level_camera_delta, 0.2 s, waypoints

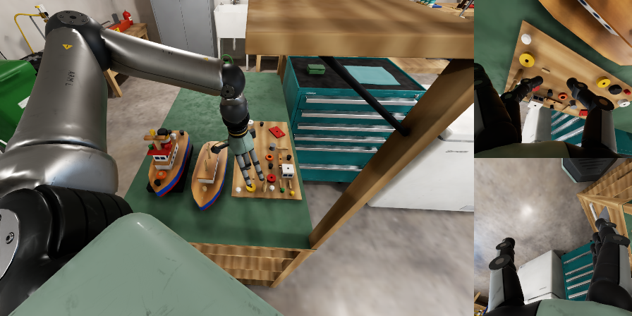R 508 332 -20, -1 100 0, -84 -1 54, 126, tips 0 -75 145, 23 74 147, 0 74 147, -23 74 147. L 22 508 439, 13 99 6, -37 -1 93, 39, tips 0 32 145, 23 -103 129, 0 -24 147, -23 -101 131. Base. Head 33 48. Camera 1466, 0 75 66, 100 0 0

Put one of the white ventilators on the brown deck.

R500500500 L492515469498516496495t500496500i500500499m500500500r500498499
